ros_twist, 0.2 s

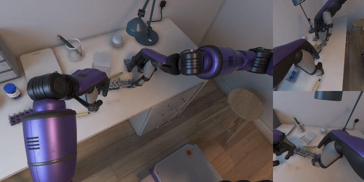R 748 173 824, 14 48 -87, 96 -28 0, 46, tips 27 32 218, 27 132 219, 11 76 130, -17 70 116, -37 68 104. L 708 367 793, -12 -17 -98, -66 75 -5, 9, tips 29 -57 196, 31 -108 198, 10 -76 130, -17 -70 115, -37 -68 105. Camera 317 507 1524, 41 -37 -84, -50 -86 13

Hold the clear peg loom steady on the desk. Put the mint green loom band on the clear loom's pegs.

right_twist: {linear: {x: 0.000, y: 0.000, z: 0.000}, angular: {x: 0.00, y: 0.00, z: 0.00}}
right_gripper: {position: 0.046}
right_thumb: {thumb_x: 0.000, thumb_y: 0.000, thumb_z: 0.000}
right_index: {index_x: 0.000, index_y: 0.000, index_z: 0.000}
right_middle: {middle_x: 0.000, middle_y: 0.000, middle_z: 0.000}
right_ring: {ring_x: 0.000, ring_y: 0.000, ring_z: 0.000}
right_little: {little_x: 0.000, little_y: 0.000, little_z: 0.000}
left_twist: {linear: {x: 0.000, y: 0.000, z: 0.000}, angular: {x: 0.00, y: 0.00, z: 0.00}}
left_gripper: {position: 0.009}
left_thumb: {thumb_x: 0.000, thumb_y: 0.000, thumb_z: 0.000}
left_index: {index_x: 0.000, index_y: 0.000, index_z: 0.000}
left_middle: {middle_x: 0.000, middle_y: 0.000, middle_z: 0.000}
left_ring: {ring_x: 0.000, ring_y: 0.000, ring_z: 0.000}
left_little: {little_x: 0.000, little_y: 0.000, little_z: 0.000}
